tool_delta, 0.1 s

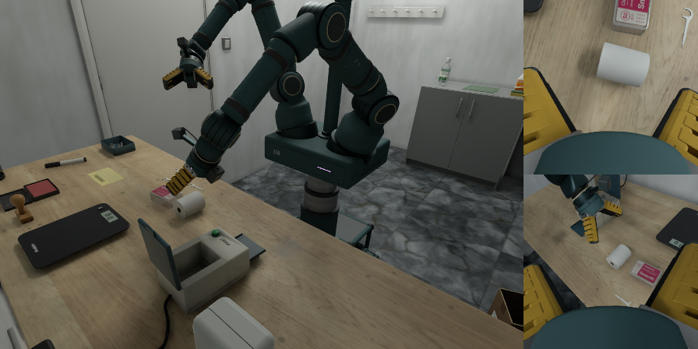R -220 196 950, 6 36 -93, -100 0 -7, 87. L -182 386 704, -49 81 32, 57 1 82, 87. Camera 511, 0 46 89, 100 0 0

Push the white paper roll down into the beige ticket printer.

L505515516493499508500
